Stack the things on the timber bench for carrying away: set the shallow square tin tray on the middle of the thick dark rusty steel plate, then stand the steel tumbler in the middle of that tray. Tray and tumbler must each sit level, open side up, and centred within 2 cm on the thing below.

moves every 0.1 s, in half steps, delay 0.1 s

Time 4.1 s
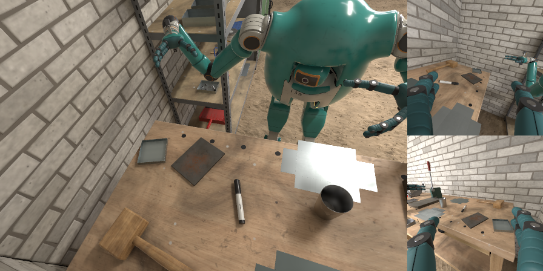C552 R458600427515510402401498484126t500425646i512574647m488574647e487660481 L583599343400507502501486599126t500575645i512426647m488426647e678657361

hold
R497504486e503502502
R492512467e509502508
R488520451503506499500e513506506
R487522445506514494500
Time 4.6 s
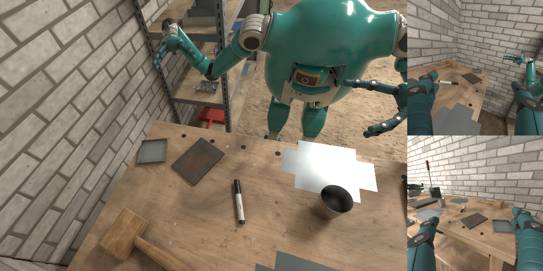C552 R457602422515510402401498485126t500425646i512574647m488574647e488660482 L583599343400507502501486599126t500575645i512426647m488426647e678657361

R486520447510522492500
R484518453512528491500
R473516460513530489500
R458514465513532489500
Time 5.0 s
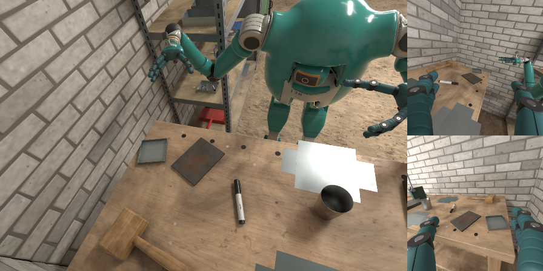C552 R453607411499517402400504502126t500425646i512574647m488574647e490662482 L583599343400507502501486599126t500575645i512426647m488426647e678657361

R447514463515532491500
R441516459515532491500
R442516453513532489500
R448514447513532489500
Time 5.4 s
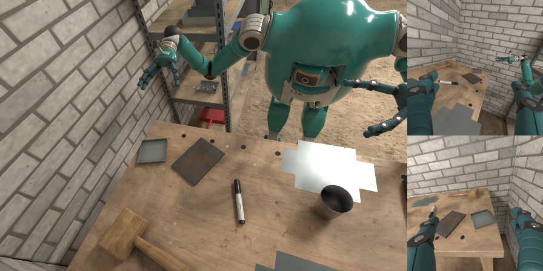C552 R441611402477529407404510527126t500425646i512574647m488574647e486658482 L583599343400507502501486599126t500575645i512426647m488426647e678657361

R455514440516532489500e453474469
R463516430516532489500e451472458
R475516426515532488500e451468454
R488514424513532489500e452464447
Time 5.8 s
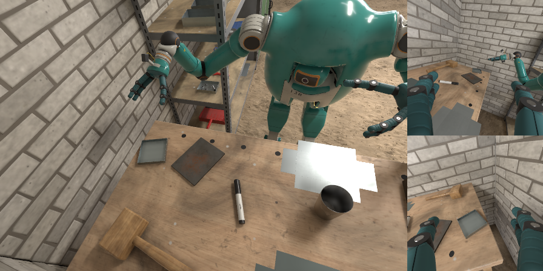C552 R431614388459542419414513550126t500425646i512574647m488574647e476652476 L583599343400507502501486599126t500575645i512426647m488426647e678657361

R501514426515532491500e452460440
R515514429515532491500
R527516441515532488500e457448441
R536516452515530488500e456434450
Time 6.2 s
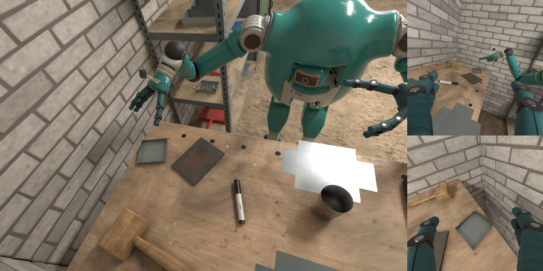C552 R432618373445553436430512570126t500425646i512574647m488574647e466644463 L583599343400507502501486599126t500575645i512426647m488426647e678657361

R540516466515530491500e459426456
R541518478515530491500e466426456
R539518486515530488500e473432453
R531520488515530488500e480440448
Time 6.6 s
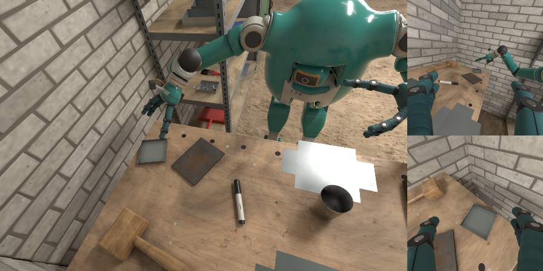C552 R440622367436564457450508586126t500425646i512574647m488574647e457628453 L583599343400507502501486599126t500575645i512426647m488426647e678657361

R516522482515530488500e487450441
R502524471515530488500e493454435
R494530464516530489500e496454437
R489530465515528491500e499448443
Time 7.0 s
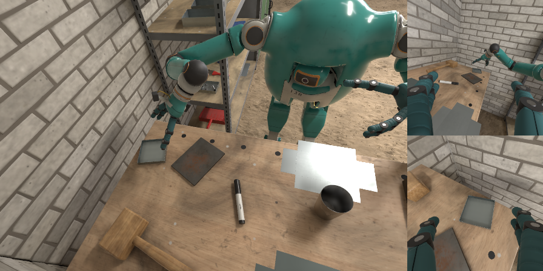C552 R442628363434572480472501596126t500425646i512574647m488574647e454617439 L583599343400507502501486599126t500575645i512426647m488426647e678657361

R485534474512524491500e501460456
R482538487510520492500e502480473
R487530494506512494500e501490487
R495512497e499486497
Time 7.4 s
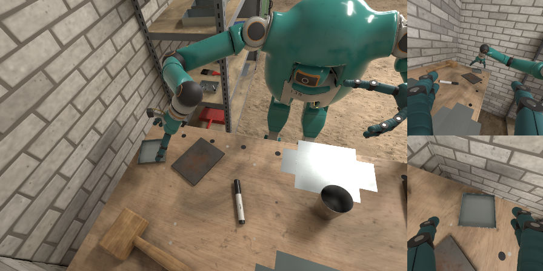C552 R439635359436577499491494599126t500425646i512574647m488574647e455608429 L583599343400507502501486599126t500575645i512426647m488426647e678657361

R500504500
hold
hold
hold
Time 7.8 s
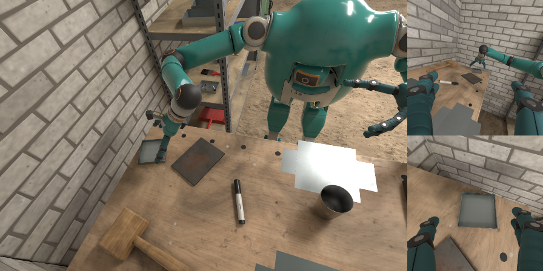C552 R438636359437578499491493599126t500425646i512574647m488574647e454607429 L583599343400507502501486599126t500575645i512426647m488426647e678657361

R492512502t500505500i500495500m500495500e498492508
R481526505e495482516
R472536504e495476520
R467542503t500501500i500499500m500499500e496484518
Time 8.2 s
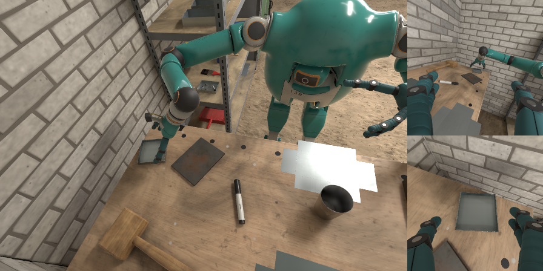C552 R435640360437577499491493599123t500430646i512569647m488569647e454605431 L583599343400507502501486599126t500575645i512426647m488426647e678657361

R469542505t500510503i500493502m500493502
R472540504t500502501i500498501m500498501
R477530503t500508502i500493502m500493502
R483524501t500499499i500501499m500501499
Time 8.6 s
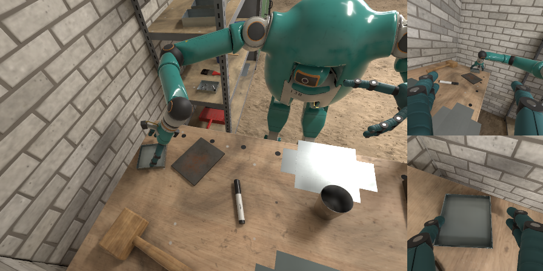C552 R429648360437577499491494599114t500434647i512565648m488565648e453604434 L583599343400507502501486599126t500575645i512426647m488426647e678657361

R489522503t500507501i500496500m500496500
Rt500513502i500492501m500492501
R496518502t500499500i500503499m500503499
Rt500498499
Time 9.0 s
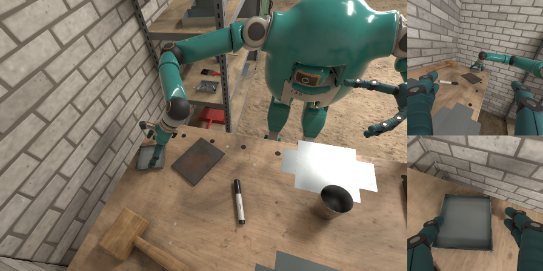C552 R427649360437577496490497599108t500434646i512560649m488560649e453604436 L583599343400507502501486599126t500575645i512426647m488426647e678657361

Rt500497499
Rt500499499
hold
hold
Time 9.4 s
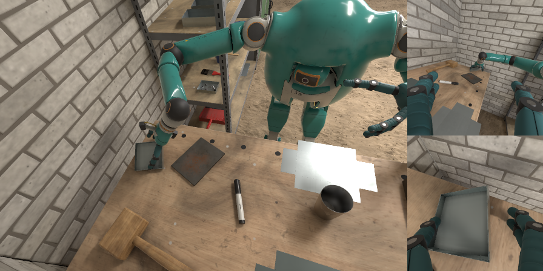C552 R427650360437577496490497599121t500428644i512566647m488566647e453604436 L583599343400507502501486599126t500575645i512426647m488426647e678657361

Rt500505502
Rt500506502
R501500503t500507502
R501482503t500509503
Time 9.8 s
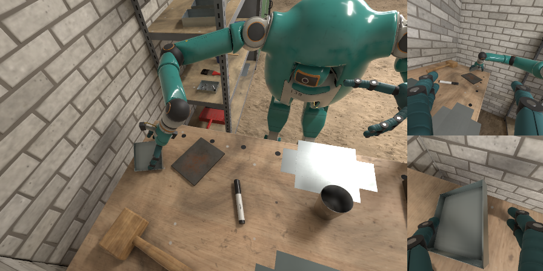C552 R427650360437577497491496599122t500428644i512566647m488566647e453604435 L583599343400507502501486599126t500575645i512426647m488426647e678657361

R507472493
R517468475
R513492471t500499500
R492524479502502501500t500497499
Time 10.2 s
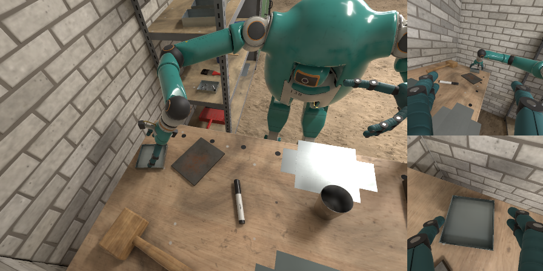C552 R429645357437578499491494599114t500435646i512566647m488566647e454604432 L583599343400507502501486599126t500575645i512426647m488426647e678657361

R481538489
R482532496
R488518500
R495508501
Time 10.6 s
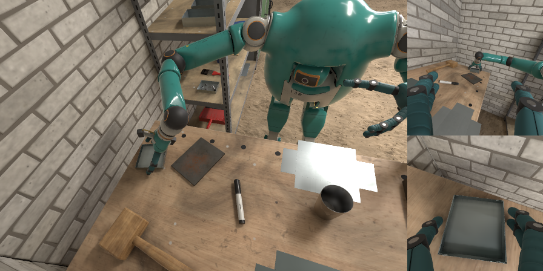C552 R426652355437577500492493599117t500432645i512566647m488566647e455607429 L583599343400507502501486599126t500575645i512426647m488426647e678657361

hold
R497504501
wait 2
Rt500502501
Rt500507501i500492500m500492500
Rt500506500i500491499m500491499
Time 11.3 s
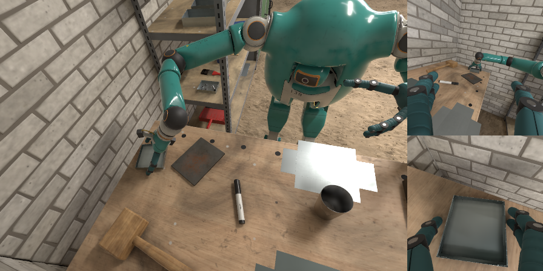C552 R425652355437577499491494599118t500431645i512566647m488566647e454607429 L583599343400507502501486599126t500575645i512426647m488426647e678657361

Ri500496499m500496499
Rt500504500i500497500m500496500
Ri500499500
Rt500504500
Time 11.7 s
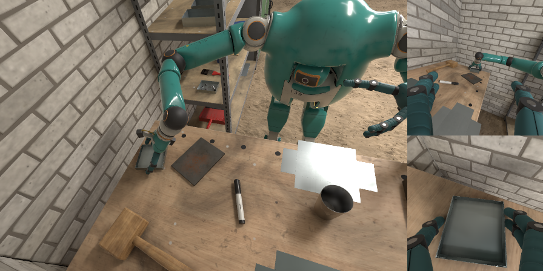C552 R425652355436577499491494599107t500436645i512559647m488560646e454607429 L583599343400507502501486599126t500575645i512426647m488426647e678657361

Rt500505500
Rt500512502i500491501m500490501
Rt500521502i500484501m500482501
Rt500519502m500483501
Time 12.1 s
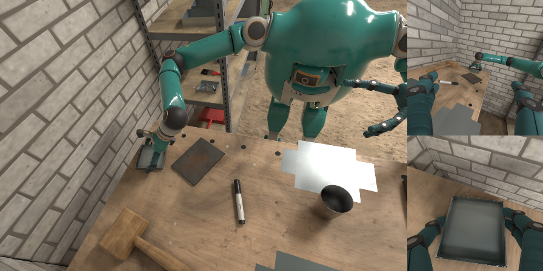C552 R425652355436577499491494599099t500441645i512554647m488558646e454607429 L583599343400507502501486599126t500575645i512426647m488426647e678657361

R500494500t500511501i500494500m500489501
R500478500t500505501i500498500m500493501
R504456500500492500500t500503501i500499500m500495501
R516444500500482500500t500502500i500500499
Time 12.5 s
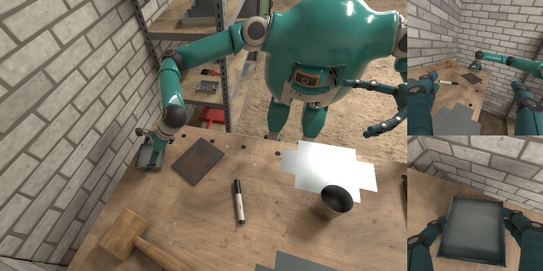C552 R425648355437577499491493599098t500441646i512553647m488558647e454606429 L583599343400507502501486599126t500575645i512426647m488426647e678657361

R532448498500474500500t500502500i500501500m500496500
R547460496500470500500t500501500
R555474494500466500500m500497500
R560486494500466500500i500501500
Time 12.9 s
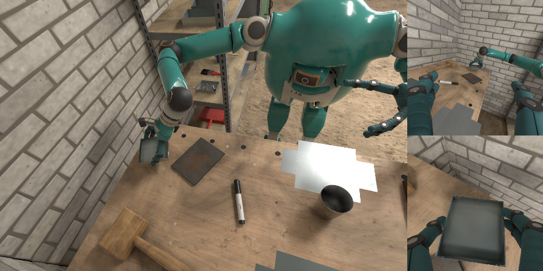C552 R433638354438577486471493595099t500440646i512554647m488558646e453600434 L583599343400507502501486599126t500575645i512426647m488426647e678657361

R562494494500466500500t500501500
R562498494500466500500
R562500494498466499500
R562498494498468499500
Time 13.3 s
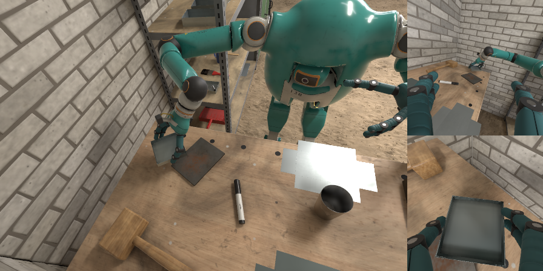C552 R447637352444577471447493584100t500439645i512554647m488558646e453597438 L583599343400507502501486599126t500575645i512426647m488426647e678657361

R562500494501466498500i500501500
R562502494501466498500
R562502494500466500500
R562504494500466500500m500498500
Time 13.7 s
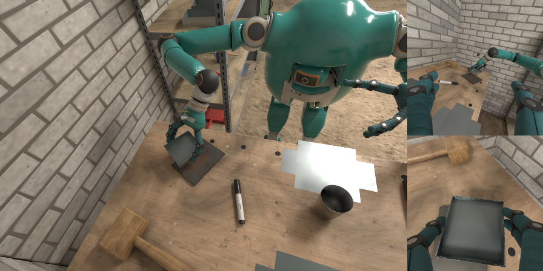C552 R462638351453577457427493568100t500439645i512555647m488558646e452596440 L583599343400507502501486599126t500575645i512426647m488426647e678657361

R554512493500474500500
R539522493
R524522496498496499500
hold
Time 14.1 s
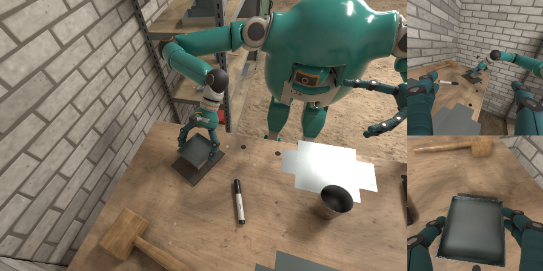C552 R472641349460577451417493556100t500439645i512555647m488558646e453598439 L583599343400507502501486599126t500575645i512426647m488426647e678657361

R500504500501500498500
hold
R500500500
hold
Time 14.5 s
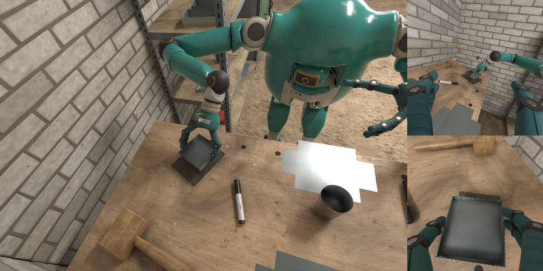C552 R473642349461578451417494556100t500439645i512555647m488558646e453599438 L583599343400507502501486599126t500575645i512426647m488426647e678657361

hold
R497506498
R493518496
R494528494
R496530495
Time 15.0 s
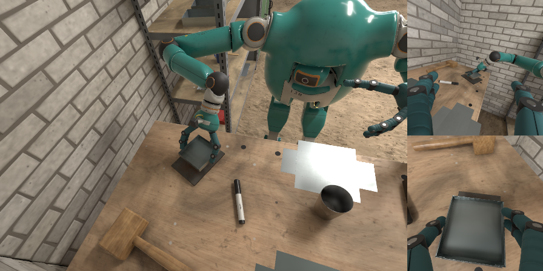C552 R472644349461578451417494556100t500439645i512555647m488558646e453600438 L583599343400507502501486599126t500575645i512426647m488426647e678657361

R498526496
R498520499
R499512502
hold
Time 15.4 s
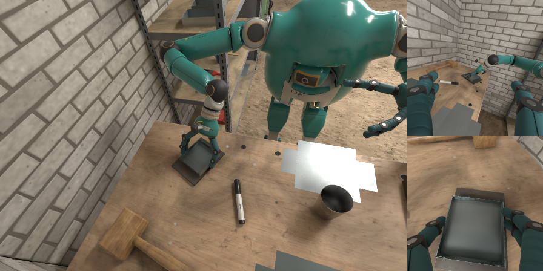C552 R471649348461578451417494556100t500439645i512555647m488558646e453603438 L583599343400507502501486599126t500575645i512426647m488426647e678657361

hold
Rt500501500 L503498499
R500500500m500499500 L515486495
R500502500t500499500m500501500 L527470491
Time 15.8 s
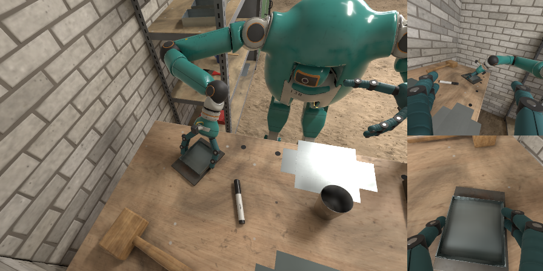C552 R471650348461578451417494556100t500439645i512555647m488558646e453603438 L583599343400507502501486599126t500575645i512426647m488426647e678657361

Rt500498500i500502500m500502500 L536460487
R501498498t500497500i500504500m500503500 L542456486
R501482498t500496500i500505500m500504500 L538460488
R501462498t500492500i500511500m500509500 L530470490
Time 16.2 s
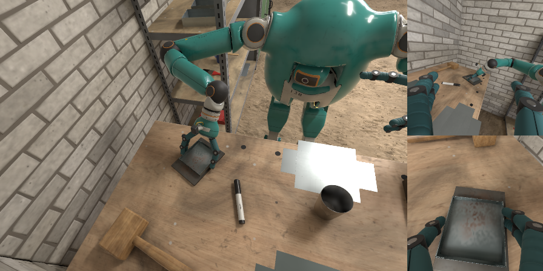C552 R472649348461578451417494556105t500437645i512557647m488560646e453603438 L591589340400507502501486599126t500575645i512426647m488426647e683650357

R501440494t500494500 L516482493
R505424489500498500500t500497500m500505500
R523416481500492500500 L500500500
R547422473500484500500
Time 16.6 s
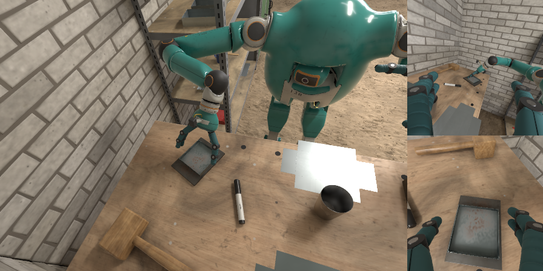C552 R472638346461578450417494555120t500430645i512567647m488568646e453599436 L595586339400507502501486599126t500575645i512426647m488426647e683648356

R567440464500482500500
R579456459498482499500
R588472460498482499500
R592482460499482497500
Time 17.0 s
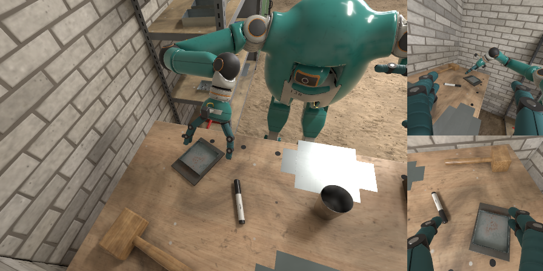C552 R486624339468577445411495545120t500431645i512567647m488568646e456599423 L594586339400507502501486599126t500575645i512426647m488426647e683648356

R594490461499484497500
R595494464498484499500
R596496470498482499500
R598496473498482499500
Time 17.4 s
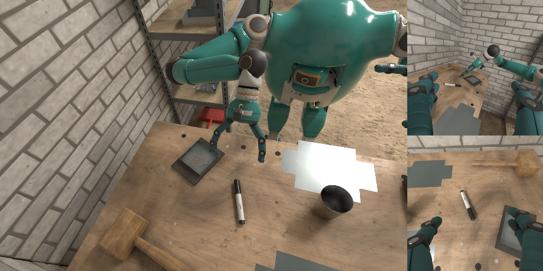C552 R507621330476578441406496533120t500431645i512567647m488568646e464602404 L594586339400507502501486599126t500575645i512426647m488426647e683648356

R601496477499482497500e545486438
R600496482499482497500e544474447
R602496487498480499500e548484448
R601496489497480498500e553496448
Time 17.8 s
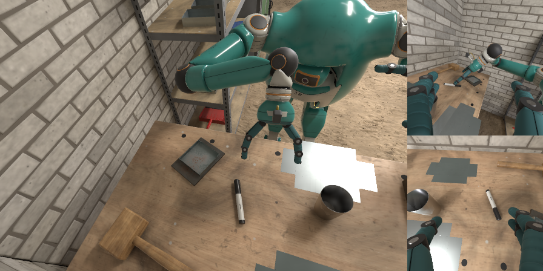C552 R529620325486577438402497520120t500431645i512567647m488568646e474599391 L594586339400507502501486599126t500575645i512426647m488426647e683648356

R599500483499480497500
R597500475499480497500
R593504468499482497500
R581510463499484497500
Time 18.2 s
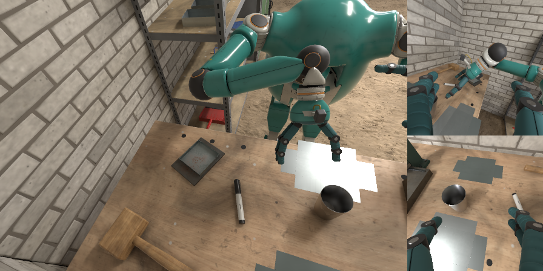C552 R551620321496577436400499505120t500431645i512567647m488568646e487599379 L594586339400507502501486599126t500575645i512426647m488426647e683648356

R554520465
R527526472
R509518482
hold
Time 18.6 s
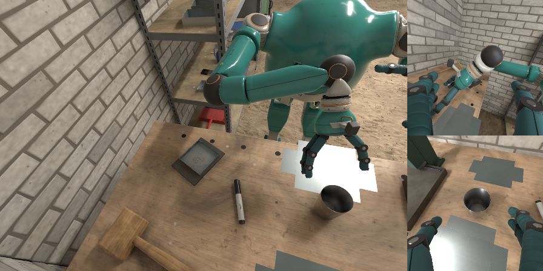C552 R564624314501577436400500498120t500431645i512567647m488568646e496600374 L595586339400507502501486599126t500575645i512426647m488426647e683648356

hold
R500500500
hold
hold
R497512489t500510500i500493499m500490500
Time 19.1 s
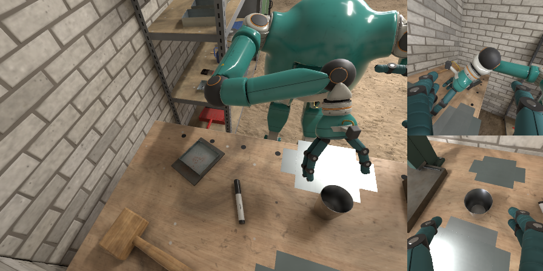C552 R564625313501577436400500498120t500431645i512567647m488568646e497601373 L594586339400507502501486599126t500575645i512426647m488426647e683648356

R493526477t500513500i500489499m500487500
R490538466t500512500i500489499m500487500
R492542460t500507500i500489500m500489500
R495544462t500505500i500494500m500494500
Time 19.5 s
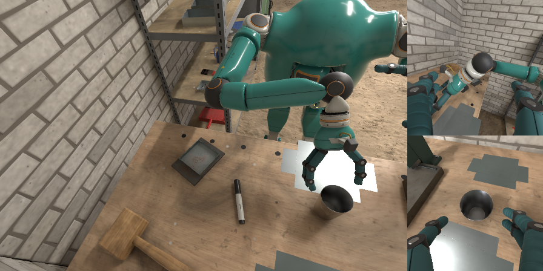C552 R563631307501577436400500498096t500443645i512556646m488556646e497604374 L594586339400507502501486599126t500575645i512426647m488426647e683648356

R498542466t500504500i500495500m500496500
R498534473t500499500i500498500
R500524481t500503501i500492501m500492501
R499514490t500501500i500499501m500499501
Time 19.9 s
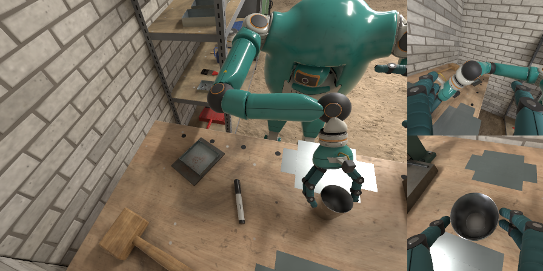C552 R562640300501577436400500498087t500446646i512550646m488550646e499609373 L594586339400507502501486599126t500575645i512426647m488426647e683648356

Rt500505500i500496500m500496500
R500500500t500502500i500502500m500503500
Rt500501500
hold
hold
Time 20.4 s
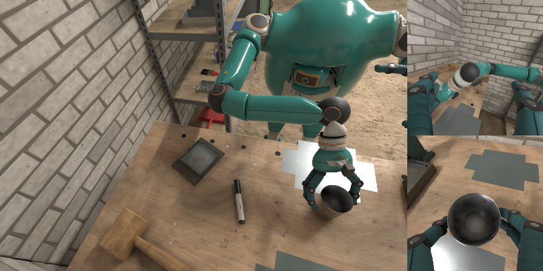C552 R562640299501577436400500498083t500449646i512548647m488549647e499609373 L594586339400507502501486599126t500575645i512426647m488426647e683648356

Rt500504500i500496500m500496500
Rt500512500i500489500m500489500
Ri500489500m500489500
Ri500495500m500496500
Rt500504500i500496500m500495500
